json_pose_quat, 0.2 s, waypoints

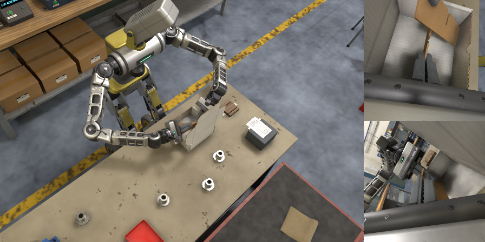R 500 -56 111, 17 97 -17, 70 -24 -67, 2. L 487 22 55, 0 -70 -71, -100 1 -1, 2. Base. Camera 1026 -787 1429, -35 45 -82, 71 70 8
{"right": {"position": [0.500, -0.056, 0.111], "rotation": [0.566, -0.724, -0.244, -0.309], "gripper": 0.002}, "left": {"position": [0.487, 0.022, 0.055], "rotation": [0.267, 0.650, -0.659, 0.268], "gripper": 0.002}, "base": [0.000, 0.000, 0.000]}

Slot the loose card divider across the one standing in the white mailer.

{"right": {"position": [0.504, -0.059, 0.144], "rotation": [0.569, -0.721, -0.243, -0.310], "gripper": 0.000}, "left": {"rotation": [0.267, 0.649, -0.660, 0.268], "gripper": 0.000}}
